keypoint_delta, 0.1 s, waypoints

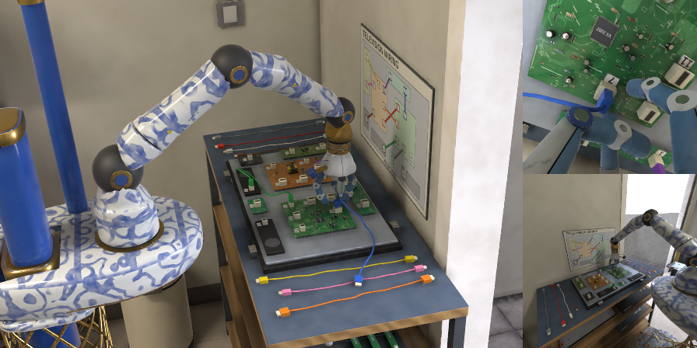R 131 994 1610, -5 100 -2, -17 1 98, 41, tips 0 29 102, 24 14 147, -25 14 147. Base. Camera 1053, -3 49 87, 100 6 0

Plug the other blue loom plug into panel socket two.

R497479513503501496500501504t500500500i500500500m500500500 B500500500
